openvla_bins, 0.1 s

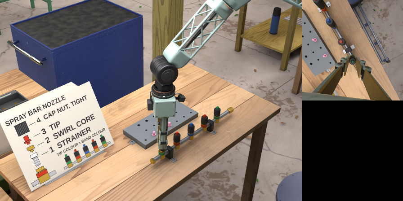R 45 167 1750, 0 82 57, 11 57 -82, 28. Base. Camera 1248, 0 -82 -57

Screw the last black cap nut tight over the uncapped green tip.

128 129 129 128 128 128 29 128 128 128
